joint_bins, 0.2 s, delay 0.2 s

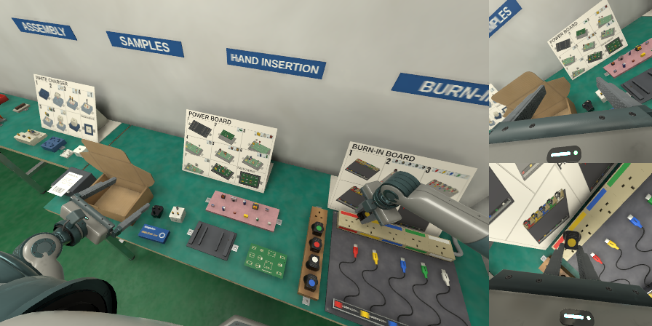R joints 50 45 -74 96 51 -73 -67, 617 -292 105, 21 -2 -98, -85 -49 -17, 31. L joints -22 5 51 128 66 -65 113, 404 488 240, 91 -7 -42, -24 -90 -37, 128. Torso joints 945. Base. Camera 129 21 840, 63 18 -75, 27 -96 0

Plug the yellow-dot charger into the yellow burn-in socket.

134 137 117 130 133 138 64 0 128 128 128 128 128 128 128 255 128 128 128 128
